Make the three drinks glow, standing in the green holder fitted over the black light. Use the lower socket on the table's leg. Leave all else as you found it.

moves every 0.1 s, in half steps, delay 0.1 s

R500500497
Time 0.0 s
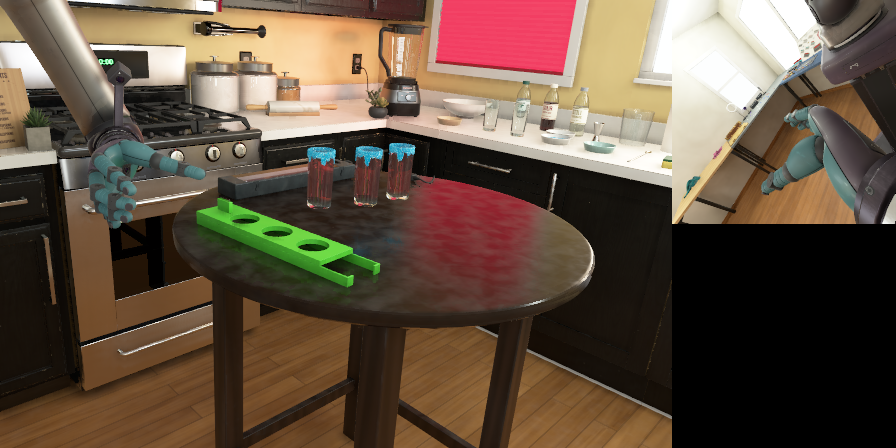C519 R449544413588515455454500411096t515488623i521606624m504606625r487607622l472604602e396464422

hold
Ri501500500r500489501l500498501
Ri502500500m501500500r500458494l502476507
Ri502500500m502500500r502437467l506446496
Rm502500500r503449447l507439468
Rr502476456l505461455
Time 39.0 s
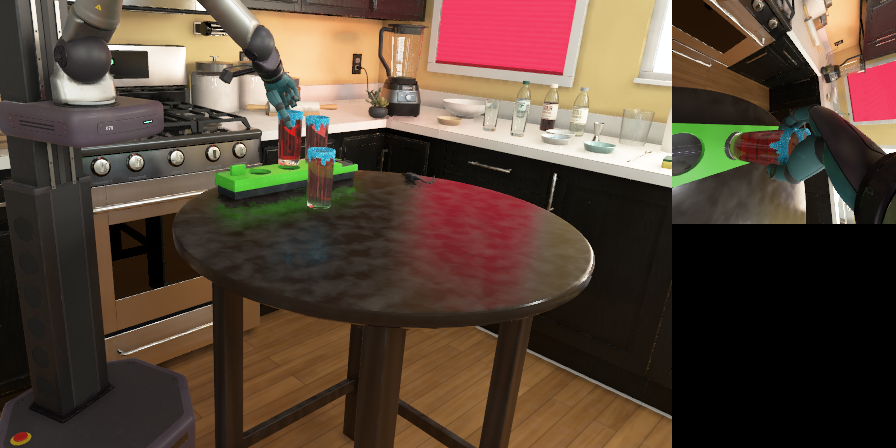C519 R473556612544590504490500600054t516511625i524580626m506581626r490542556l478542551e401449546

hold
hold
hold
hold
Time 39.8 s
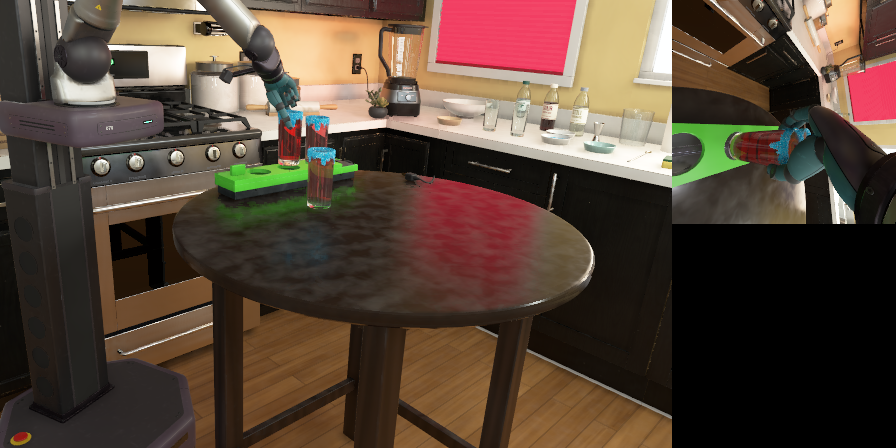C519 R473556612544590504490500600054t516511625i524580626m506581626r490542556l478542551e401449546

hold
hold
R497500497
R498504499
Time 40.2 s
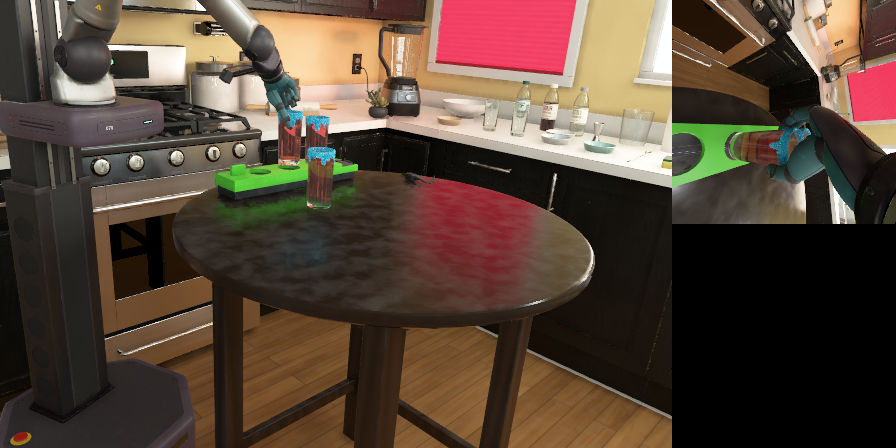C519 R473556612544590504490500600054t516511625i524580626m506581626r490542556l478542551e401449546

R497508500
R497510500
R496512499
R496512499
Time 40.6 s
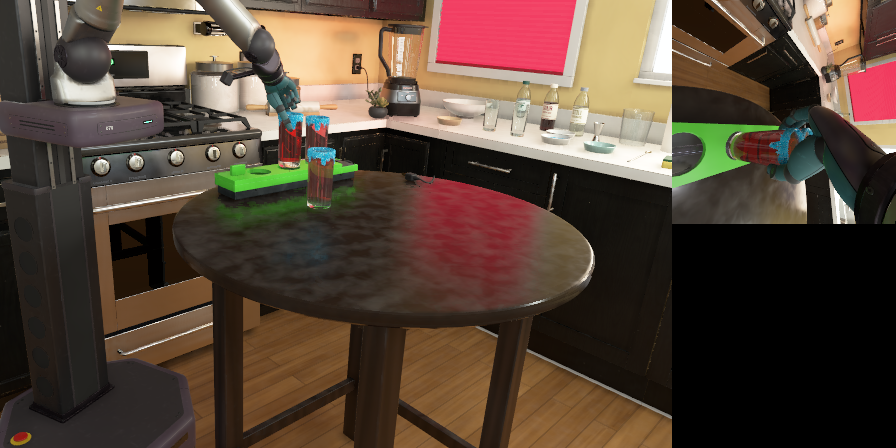C519 R473558612544590504490500600054t516511625i524580626m506581626r490542556l478542551e403451545

R496510499
R496510499
R496506499
hold
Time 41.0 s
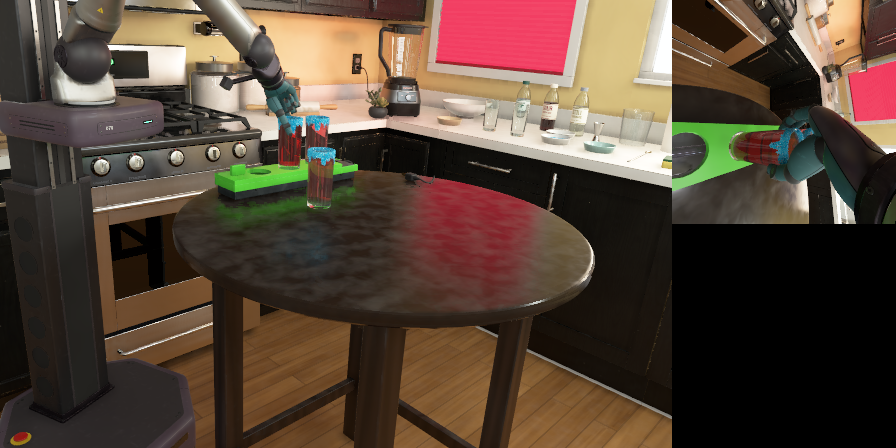C519 R473560612544590504490500600054t516511625i524580626m506581626r490542556l478542551e405452544

hold
hold
R498498499t500514499i499493500m500493499
Rt500502500i500499500m500499500
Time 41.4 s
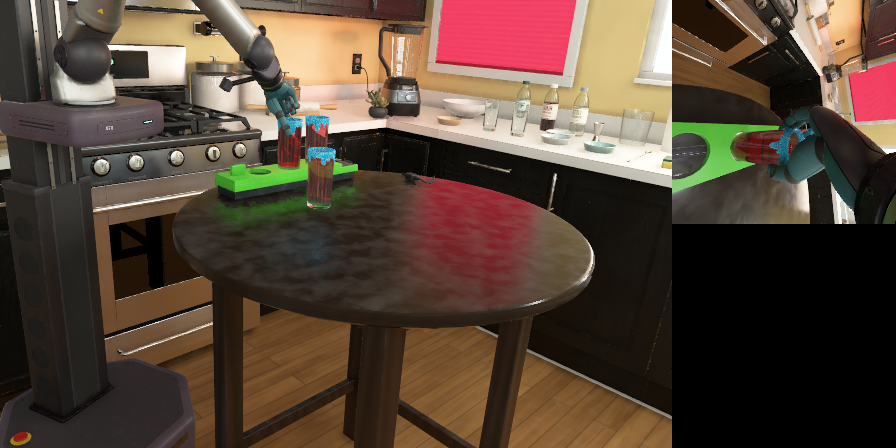C519 R473561612544590504490500600054t516511625i524580626m506581626r490542556l478542551e405452544

Rt500498500i500502500m500502500
R498494499t500496500i500504500m500504500
R497476497t499493500i500509500m500508500r500499501l500499501
R497454497t499485499i500517499m500515499r500497503l500500503
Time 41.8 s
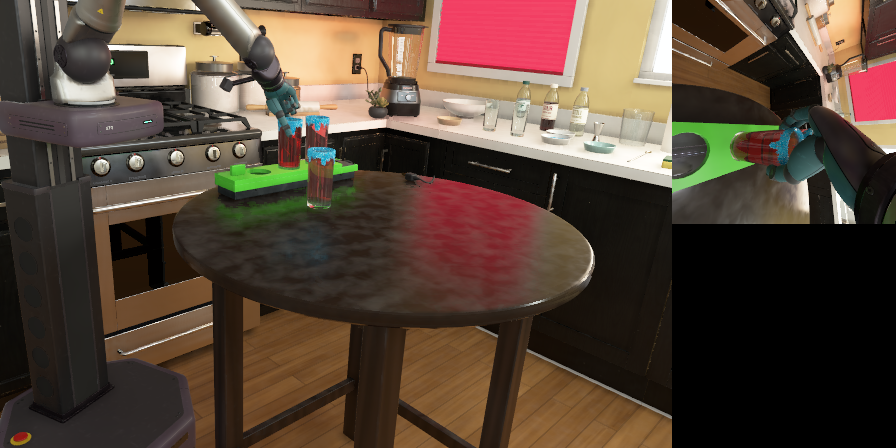C519 R473560612544590504490500600061t516508625i524583626m506584626r490542556l478542551e404452544

R501428490500502500500t499489500i500513500r500498506l500499504
R507412480499506502500m500507500l501498506
R521422455499512502500m500502500r500500503l501498503e444460531
R536444428499518502500t500501500i500499500r500500502e461476517
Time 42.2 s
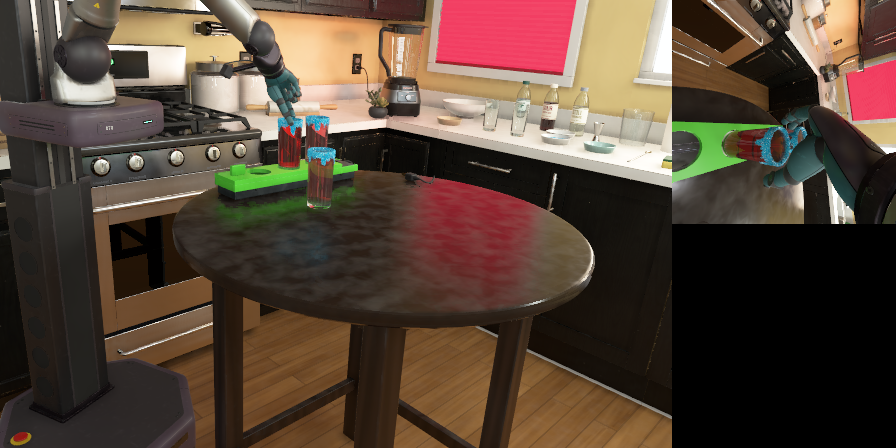C519 R474549610544590503492500600088t515495625i524598626m507598625r490540562l478540556e395445549

R555472397502524501500r500500502l500500502e484496494
R565492376502530501500r500500502e503510479
R572506366502532501500r500500502
R570514365500532503500r500500502
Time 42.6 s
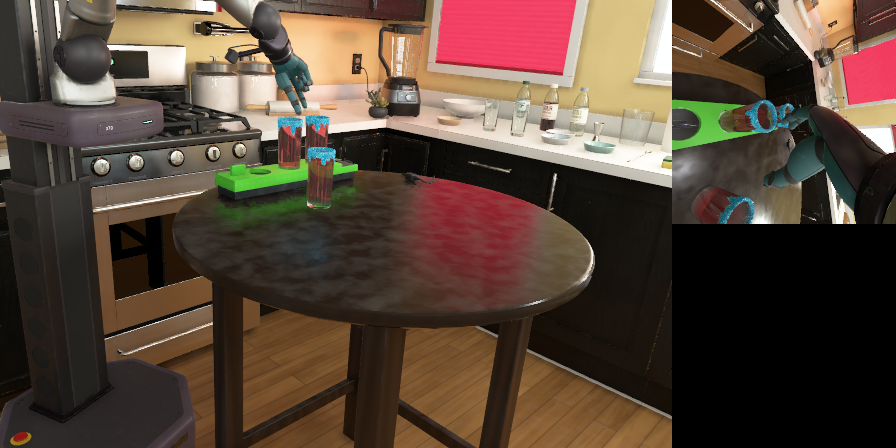C519 R483545594543590498506500600086t515497625i524597626m507598625r490540564l478540559e394445547

R561530381499528502500l501499501
R549548405500524500500
R530560438500516500500
R516560466
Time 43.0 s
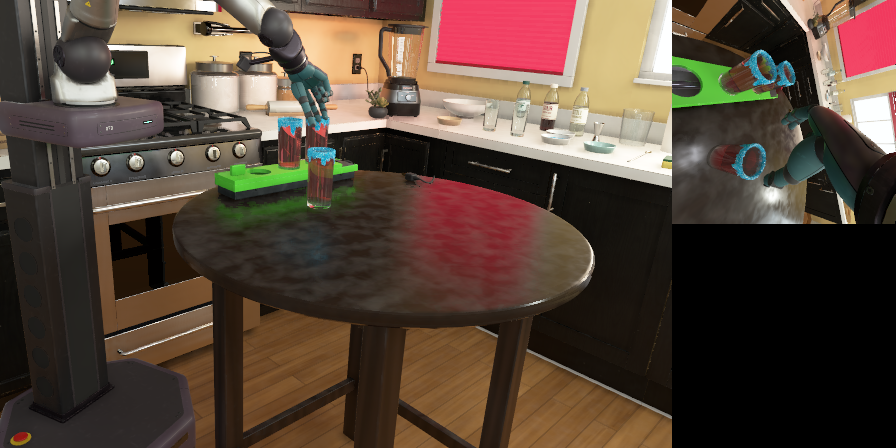C519 R493550575541591491522500598086t515497624i524597626m507598625r490540566l479539560e399451541

R505542486
hold
hold
hold
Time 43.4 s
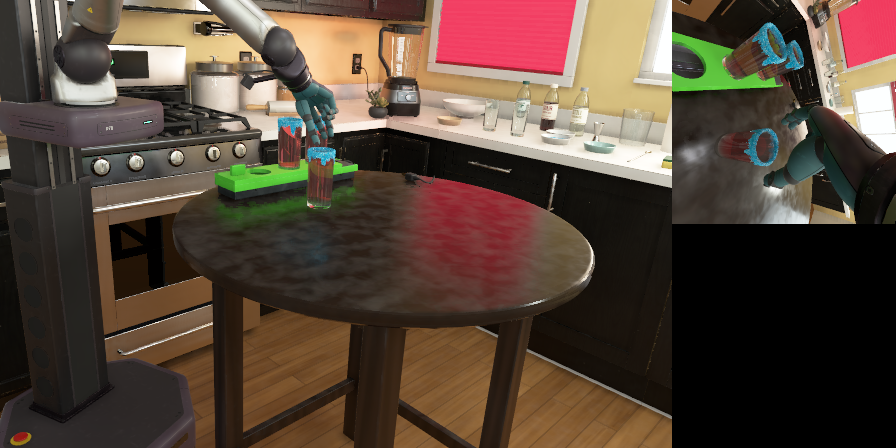C519 R495557572541591490524500597086t515497624i524597626m507598625r490540566l479539560e402454538

hold
R496516502t500505500i500496500m500495500
R494532500
R494554500i500496500m500495500
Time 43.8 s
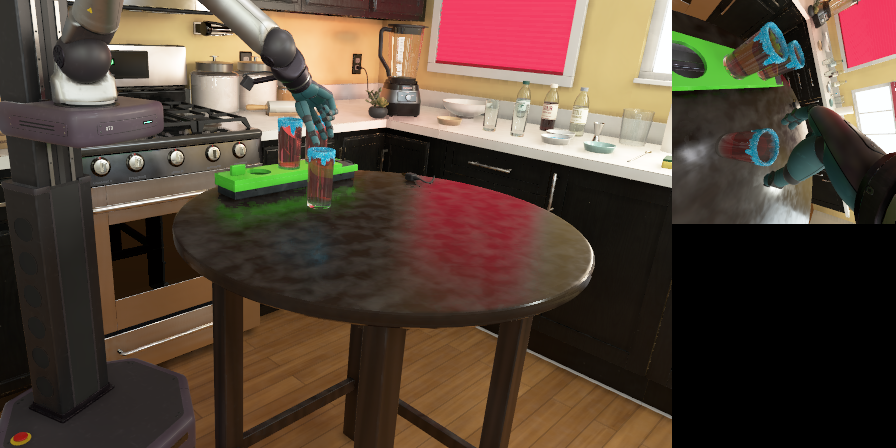C519 R495558572541591490524500597081t515499625i524595626m507595625r490540566l479539560e403455537

R496564499t500504500i500497500m500495500
R494562500t500504500i500497500m500495500
R496552502t500504500i500496500m500495500
R496532502t500504500m500495500
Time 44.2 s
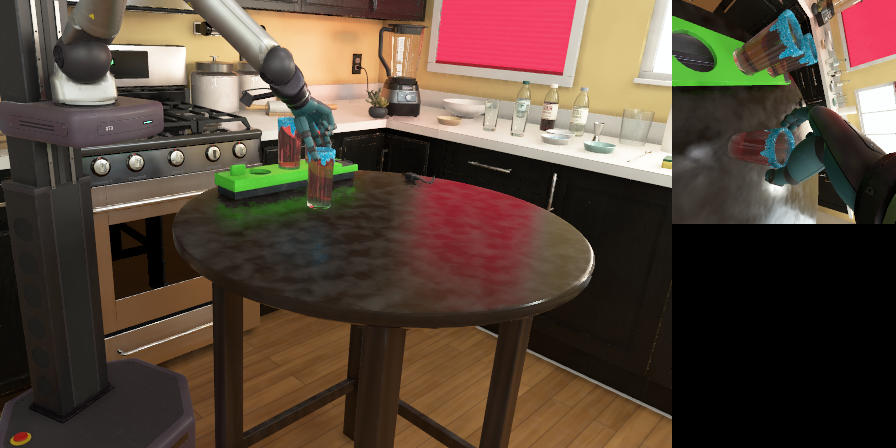C519 R494568572541591490524500597071t515504625i524591626m506589625r490540566l479539560e407461532

Rt500504500i500496500m500495500
Rt500504500i500496500m500495500
Rt500504500m500495500
Rt500504500i500496500m500495500
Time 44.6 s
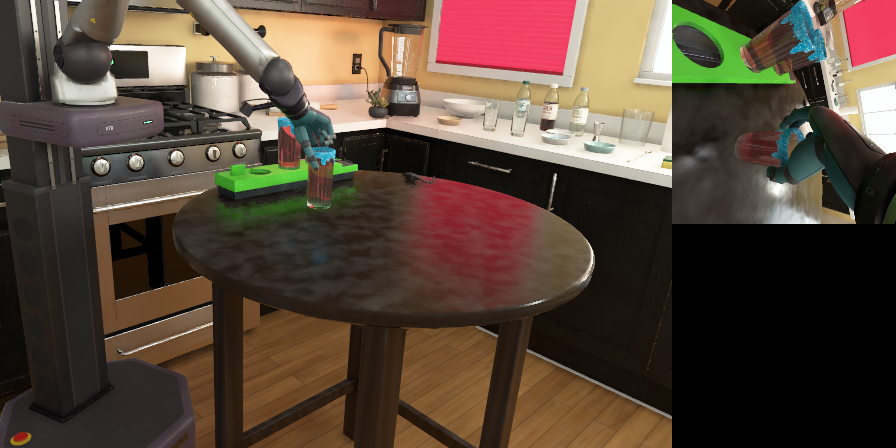C519 R494571572541591490524500597061t515508625i524586626m506583625r490540566l479539560e408463531

Rt500499500i500496500m500499500
Ri500496500
Ri500495500
Ri500495500
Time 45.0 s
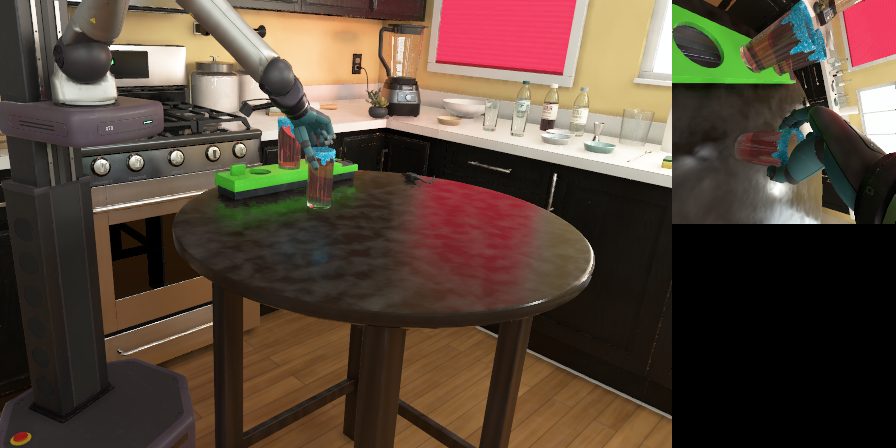C519 R494571572541591490524500597059t515508625i524581626m506582625r490540566l479539560e408463531

Rt500501500i500499500
Rt500509499i499497499m500496499r500501499l500500499
Rt501517499i499493499m500492499r500500497l500500497
Rt501521498i499490499m500490498
